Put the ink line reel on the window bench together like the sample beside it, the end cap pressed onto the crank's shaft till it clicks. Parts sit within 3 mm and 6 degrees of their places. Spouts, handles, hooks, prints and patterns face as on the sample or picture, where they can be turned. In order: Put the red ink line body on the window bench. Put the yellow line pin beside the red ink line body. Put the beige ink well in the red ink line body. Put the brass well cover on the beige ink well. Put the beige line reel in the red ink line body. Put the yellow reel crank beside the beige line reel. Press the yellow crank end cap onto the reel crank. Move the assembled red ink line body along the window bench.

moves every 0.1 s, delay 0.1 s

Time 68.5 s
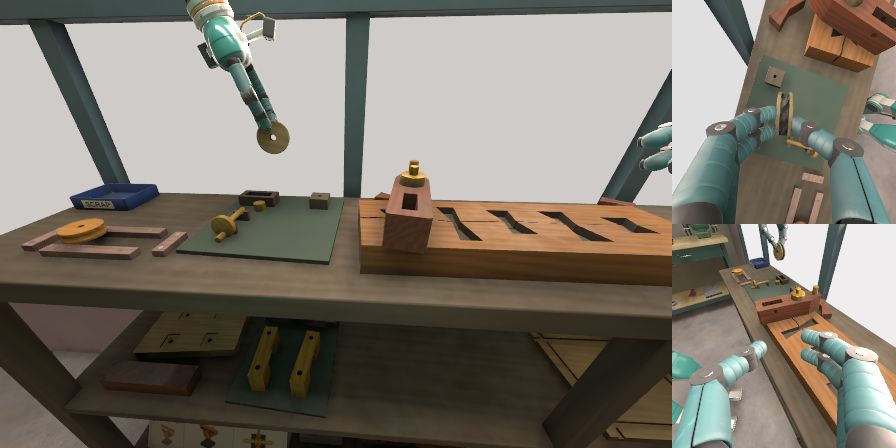C529 R574513302424543548553500585037t500472645i512526646m488526646e589523215 L471512362536593499520492402013t500515645i512485647m488485647e395466312 E533528

L531498477495483503500
L531498478495482503500
L531498478495482503500
L531497477495483503500
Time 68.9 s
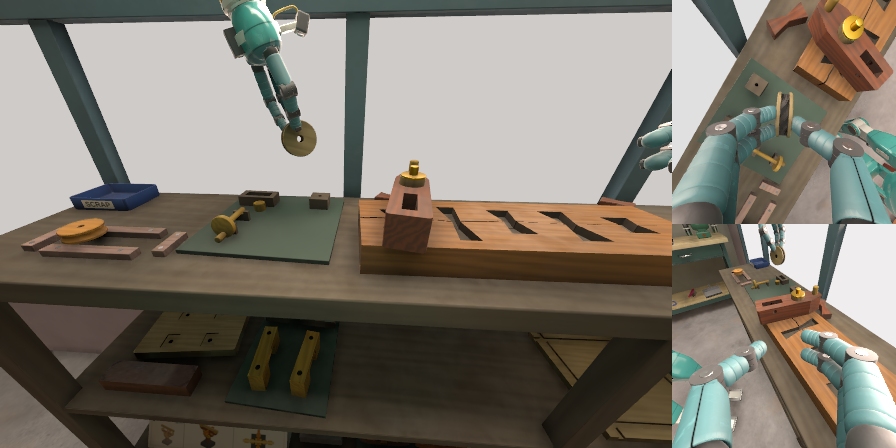C529 R574513302424543548553500585037t500472645i512526646m488526646e589523215 L483511353531595502542488410013t500515645i512485647m488485647e400467315 E533528

L531498477495483504500
L531498478495483504500e526500512
L531498478495483503500
L530497478495483503500
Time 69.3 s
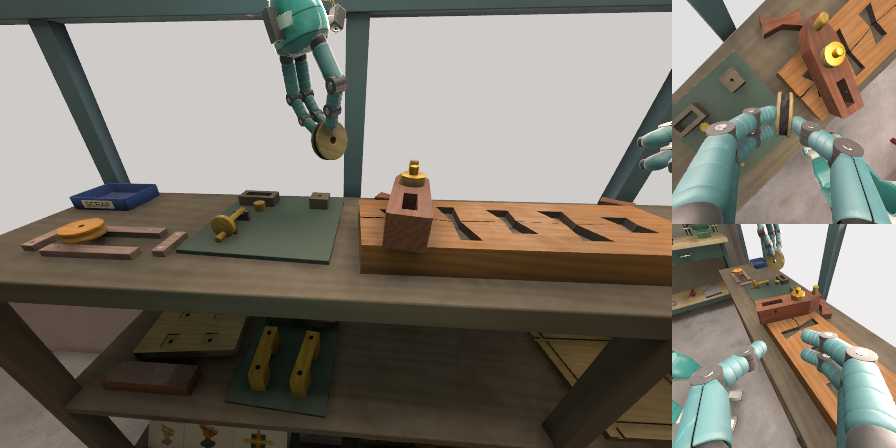C529 R574513302424543548553500585037t500472645i512526646m488526646e589523215 L498510342524597503567485427013t500515645i512485647m488485647e413468321 E533528

L530497477494483504500
L531497477495483504500
L531498478495483504500
L530500478495483503500
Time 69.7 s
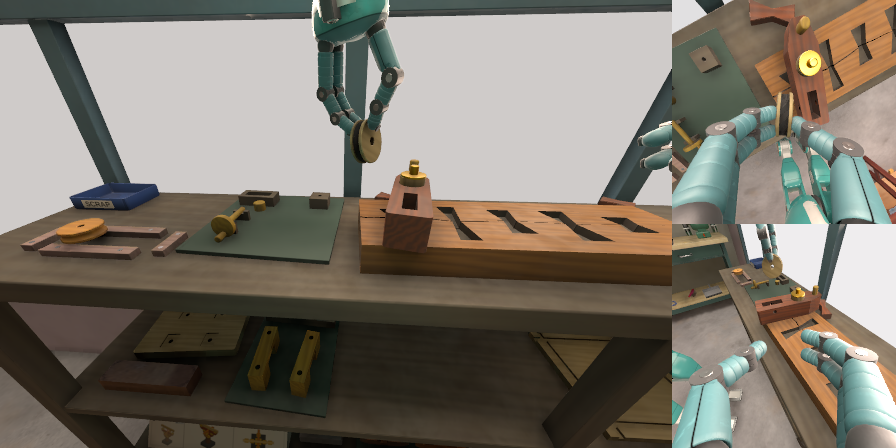C529 R574513302424543548553500585037t500472645i512526646m488526646e589523215 L512508332518598501584485448013t500515645i512485647m488485647e428469325 E533528

L529503479495483503500
L524508483496486503500
L518513488498490502500
L509516493499495501500
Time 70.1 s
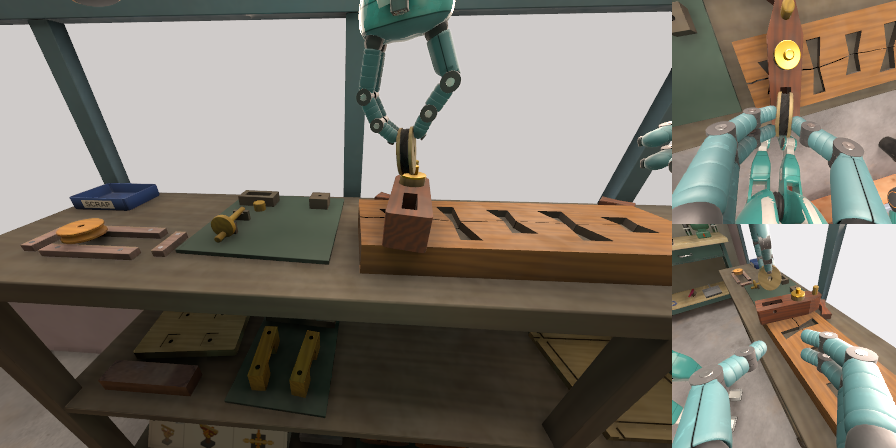C529 R574513302424543548553500585037t500472645i512526646m488526646e589523215 L522512325513599500594487467013t500515645i512485647m488485647e441470326 E533528

L502515498
L500509500
hold
L500500500
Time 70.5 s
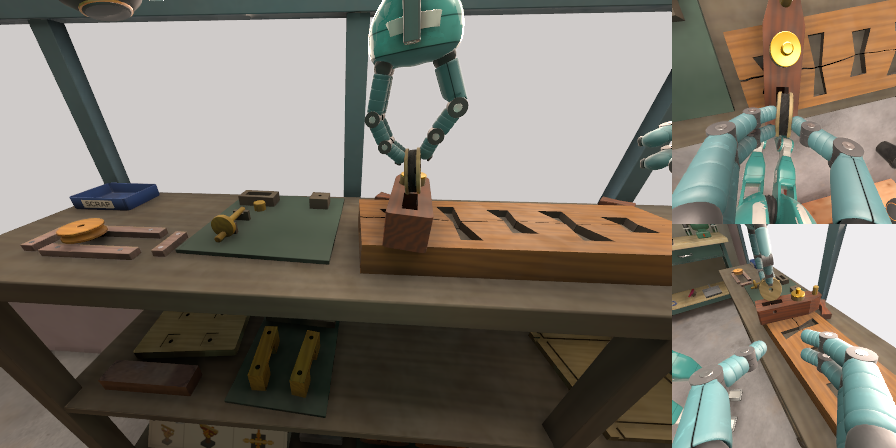C529 R574513302424543548553500585037t500472645i512526646m488526646e589523215 L523516324513599499594487468013t500515645i512485647m488485647e441473326 E533528

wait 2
L499502500500499500500
L499504500500498500500
L499504500500498500500
L500503500500498501500
